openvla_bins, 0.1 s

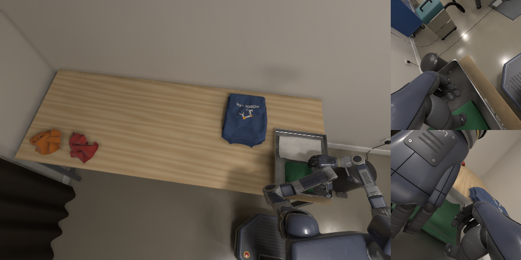R 740 233 1441, -30 36 88, -94 -26 -21, 33, tips 15 23 124, 21 71 125, 4 71 125, -12 71 122, -27 74 109. L 729 347 1390, -30 36 88, -94 -26 -21, 33, tips 15 -23 125, 21 -71 125, 4 -71 125, -13 -71 121, -28 -73 109. Base. Camera 1460, -1 -42 -91

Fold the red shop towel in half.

127 125 121 126 136 124 91 128 128 128 128 128 128 128 128 128 128 128 128 128 128 128 127 124 121 126 136 125 90 128 128 128 128 128 128 128 128 128 128 128 128 128 128 128 128 128 128
